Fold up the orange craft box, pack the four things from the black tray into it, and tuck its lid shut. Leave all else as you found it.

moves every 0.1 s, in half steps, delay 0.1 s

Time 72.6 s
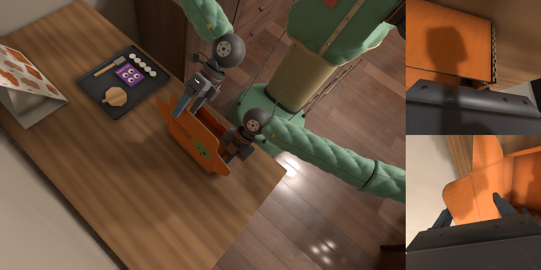C565 R506657339451571449549571551085e472587473 L544711321463585462572500430009e676644287

L498522497
L498526497
L498530497
L498532497492498509505
L498534497
L498534497492498509508
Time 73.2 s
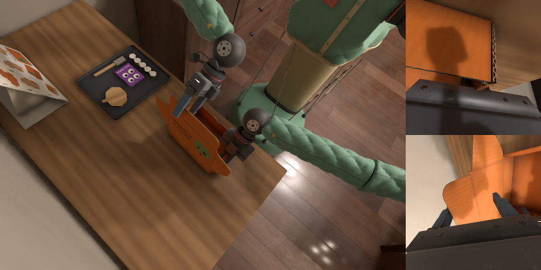C565 R506657339451570449549571551086e472587473 L544711321463585462572500430009e676644287

hold
hold
hold
L496534495489498508510
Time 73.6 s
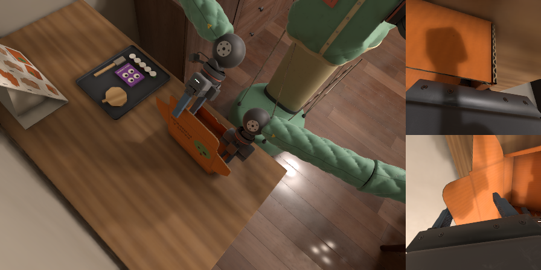C565 R506657339451570449549571551085e472588473 L544711321463585463572500430010e676644287

hold
hold
hold
hold
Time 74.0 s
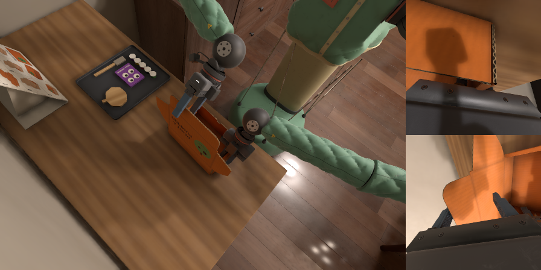C565 R506657339451570449549571551085e472588473 L544711321464585463572500430020e675644287

L496532495489498508490
hold
hold
hold
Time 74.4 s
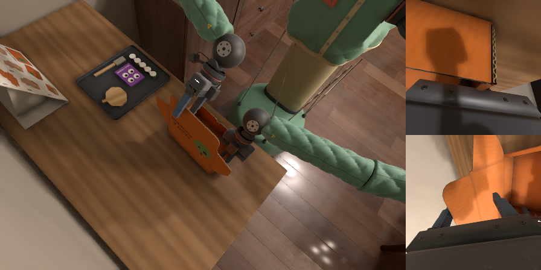C565 R506657339451570449549571551085e472588473 L544711321464585463572500430010e675644287

hold
L496534495489498508503
hold
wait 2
L496532495489498508487
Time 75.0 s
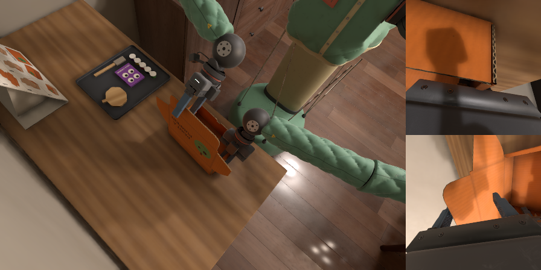C565 R506657339451570449549571551085e472588473 L544711321463585463572500430013e676644287

L496524495
L496514495
L496512495
hold
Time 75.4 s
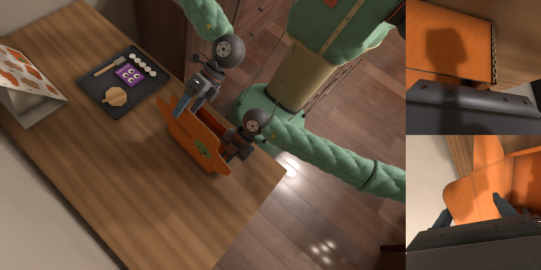C565 R506657339451571449549571551085e472588473 L544711321464586463572500430009e676644287

hold
hold
L496512495490498510500
hold
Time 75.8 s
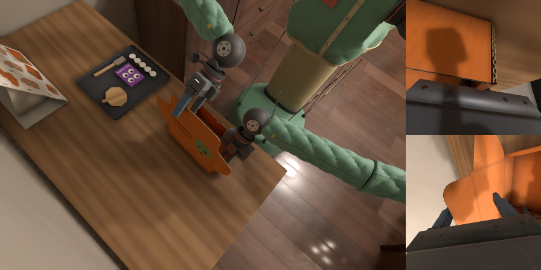C565 R506657339451570449549571551085e472587473 L544711321463585462572500430009e676644287

hold
R500500507500502500460
R496502511500504500460
R484504499494504505460
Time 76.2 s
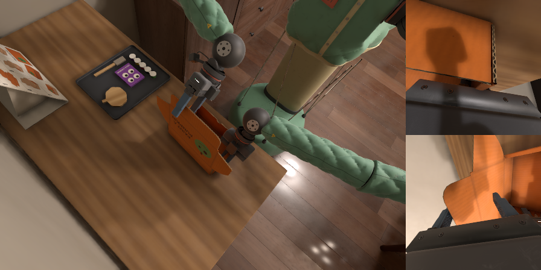C565 R505657340450570449550571550072e472588474 L544711321463585462572500430009e676644287

R473508480490502510460
R461520464485500516460
R453528453482500519490e502536469
R451542451478500521460
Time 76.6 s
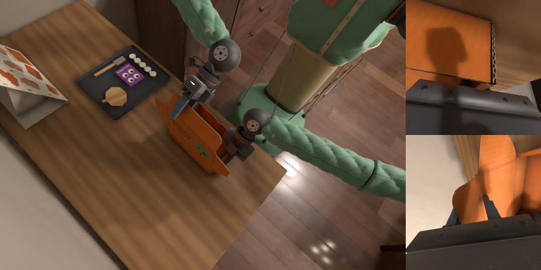C565 R499659334443560444543580542020e472592471 L544711321463585462572500430009e676644287

R451546451478500521480
R455550456478500521500
R461550461480500520500e502556469
R471554472485500516500
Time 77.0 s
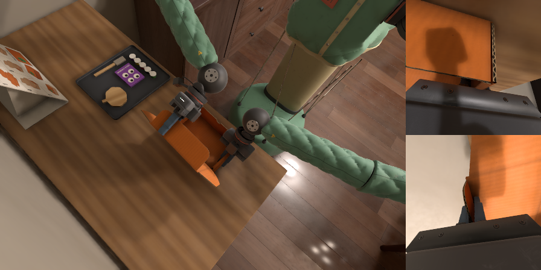C565 R489667324436543436531590530003e472601466 L544711321464585463572500430009e676644287

R478552481490500513500
R488536491493500508500
R497524500496500505500
hold
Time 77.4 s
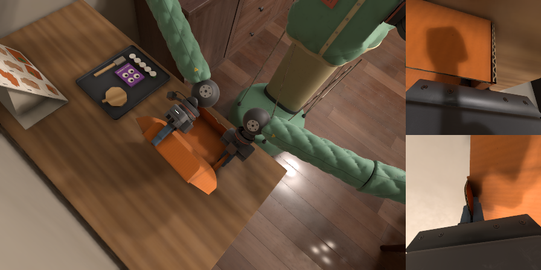C565 R485674321434534434524594524002e472607463 L544711321463585462571500430009e676644287

R506510505500500500500
hold
hold
R515490514508500491510
R524472522518500481519e500460507
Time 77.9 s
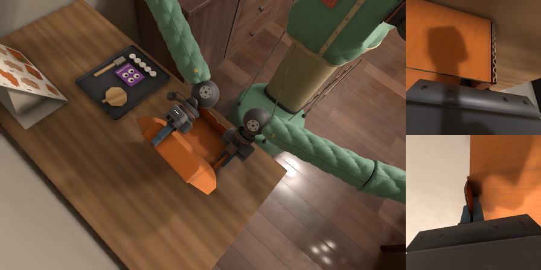C565 R485674321433535434525594524002e472607464 L544711321462585462571500430009e676644287

R535458531524498475500e501444512
R538454534525498474522
R539446539524500475500
R541444545520500480500
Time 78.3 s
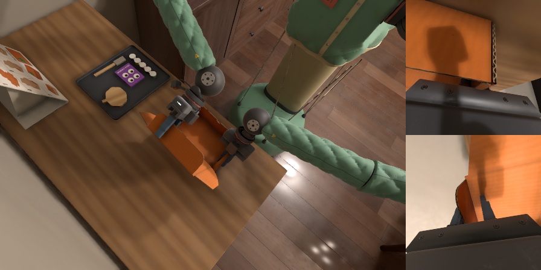C565 R492666327441556441540583539034e472595468 L544711321463585462571500430009e676644287

R548436554513500488500e500456527
R547434567508500494505e499460538 L498512497493498508513
R523454580510496493500e495470564 L496496501493500508500
R492486593516490491506e489488593 L492472503493502508517
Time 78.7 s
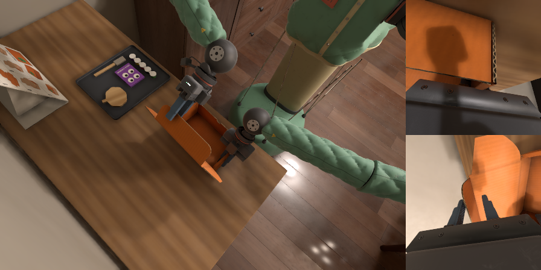C565 R501654339446565446546576546039e471586478 L544711321462585462571500430019e676644287

R463514597520488487500e489502606 L492438503
R449530595524486485509e492512600 L497408500e496456491
R445546586527486482500e495518586 L505394494500502500500e502444489
R443558575527486482509e496522568 L510396483504506495500e513446488
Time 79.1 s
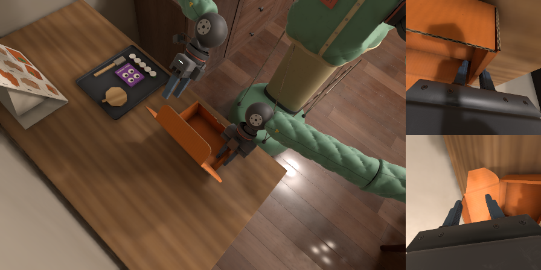C565 R492658358458577453548563561054e470587501 L543698321460583460571500429026e676636285

R445566563525486484500e499524548 L515420474508516494500e530454490
R440574557525486484509e497528537 L518442467511528494503
R439574553525486486500e498526524 L520456463511534494500
R435572551525486486509e498522514 L520456463511536494500
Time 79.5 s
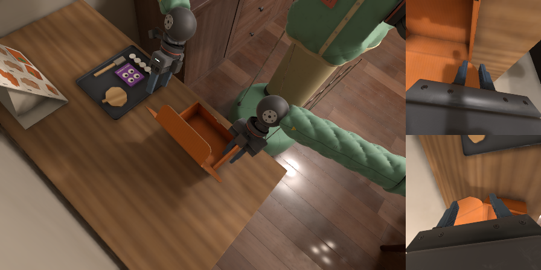C565 R480672371472589464547545576072e470592511 L545682316459586471560502420026e686626283

R427568547525486484500 L523458460512536493500
R420564540525486484509 L522456459512536493500
R415562533526486485500 L520460463512534496500
R415558526525488486509e493520458 L517466470510528497500
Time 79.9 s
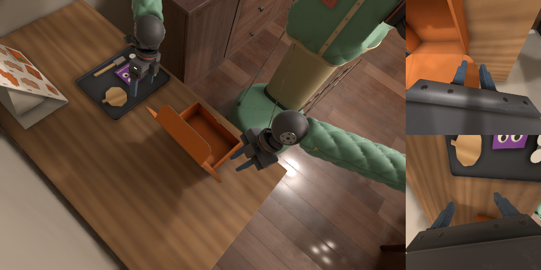C565 R464687380485597479543525587090e469596513 L549674307458590489538506408029e696621282

R408558524524488485500e493522443 L514476479506518498500
R411554521524486485505e493524438
R427544519519488488500
R448530514514492492500
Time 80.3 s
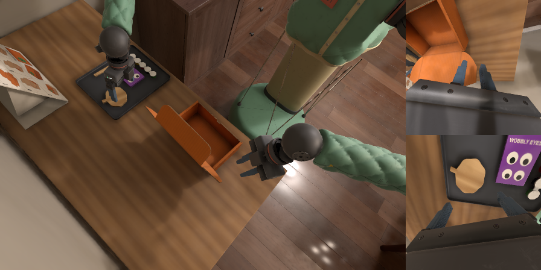C565 R445699385498600495535505593104e468600505 L551670304458591497527509404029e699620282

R473514508508496497500
R492502503
hold
hold
